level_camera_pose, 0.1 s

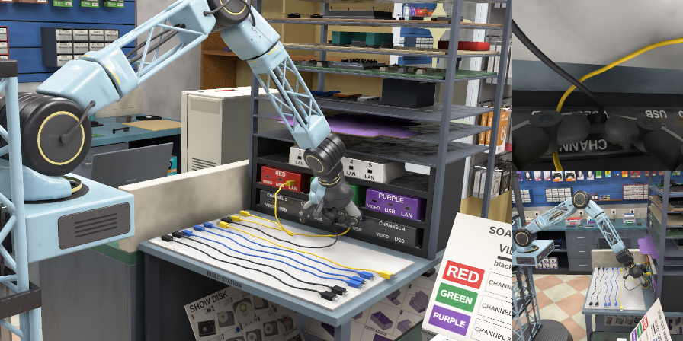R 247 523 1668, 23 80 55, -84 -12 53, 13, tips 0 -19 158, 30 95 176, 0 17 161, -30 95 176. Base. Camera 579, 1 23 97, 100 -3 0
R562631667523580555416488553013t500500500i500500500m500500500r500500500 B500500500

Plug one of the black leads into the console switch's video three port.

R564631669523580555416488553000t500517490i500500499m500471482
